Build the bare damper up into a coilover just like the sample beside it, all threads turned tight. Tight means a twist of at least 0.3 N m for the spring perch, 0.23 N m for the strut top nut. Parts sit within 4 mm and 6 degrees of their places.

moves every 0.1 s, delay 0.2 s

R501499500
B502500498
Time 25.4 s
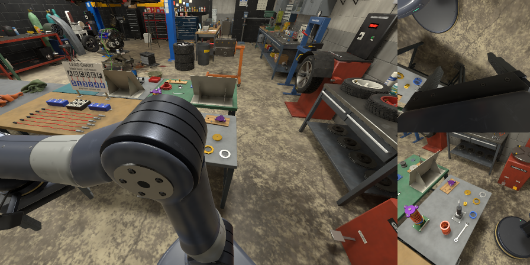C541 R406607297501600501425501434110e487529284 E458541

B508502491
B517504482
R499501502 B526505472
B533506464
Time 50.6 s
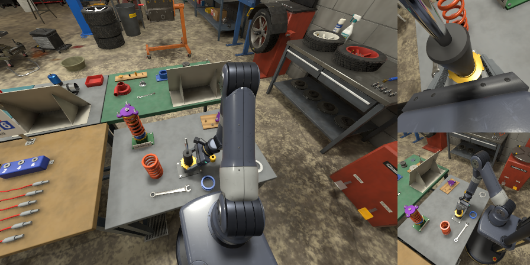C552 R482681346426567499498499600081e526557344 E484552

R499499500499529501500
R499499499499522501500
R499499499499514501500
hold
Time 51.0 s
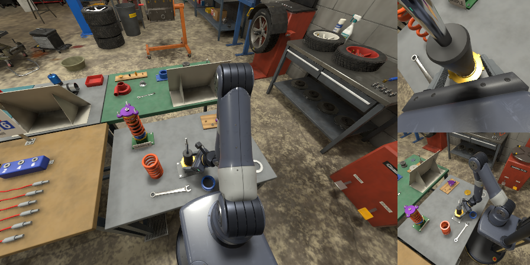C552 R483681347434567534545499589081e519559345 E484552

hold
R500499499500500500500
hold
hold
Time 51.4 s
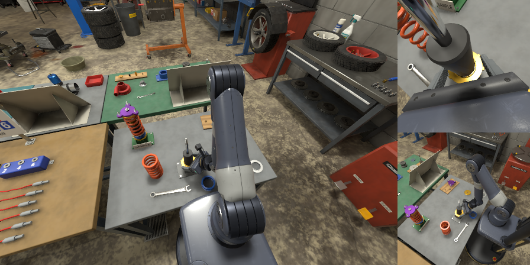C552 R483681347438568539552499585081e517559345 E484552

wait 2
R500499499500500501523
R499499498500499501500
R499499499500493501500
R499499499500485501500
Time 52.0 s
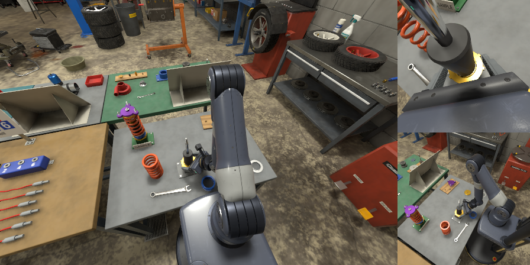C552 R483681347437567539552500585095e517560346 E484552

R500499499500476501500
R500499499500468500500
R501499499500464500500
R501500498500462500500
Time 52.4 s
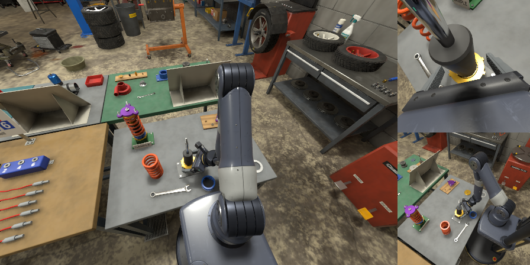C552 R482681346427567515521500598104e525557344 E484552

R502500497500461499500
R502500497500462499500
R502500497500461500500
R502500497499462500500
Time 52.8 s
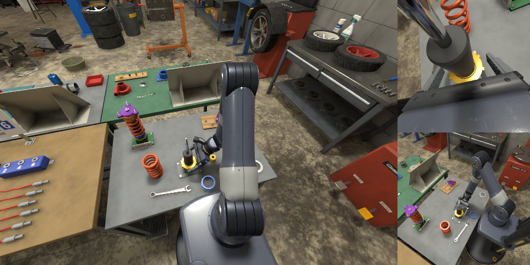C552 R483681346431567474464500593104e524558345 E484552

R502500497500461500500
R502500497500461500500
R503500497500461500500
R503500498500462500500
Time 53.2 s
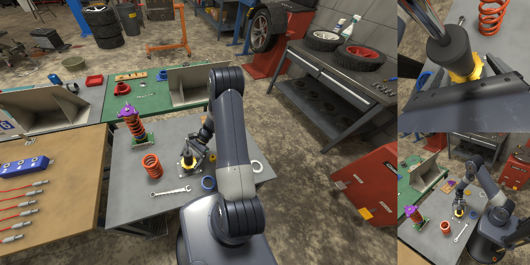C552 R484681345457567439419500558104e514563348 E484552

R502500498500462500500
R502499498500462500500
R502499499500462500500
R503500499500462500500
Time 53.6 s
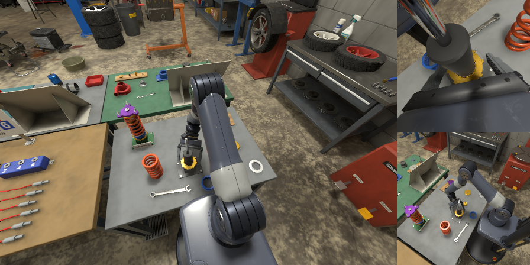C552 R485681344497567426400500504104e501568348 E484552

R502500499500462500500
R502499499500462500500
R502499500501462500500
R503500500501463500500
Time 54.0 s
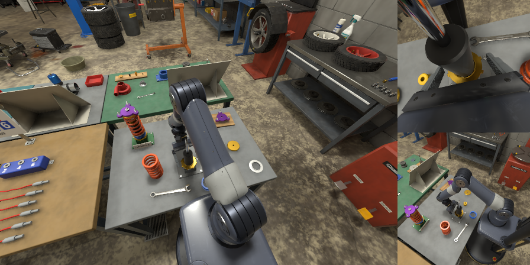C552 R486681345538567436414500448104e487570342 E484552

R502500500500469500500
R501499500500478500468
R501499501500488500500
R502499500500496500500
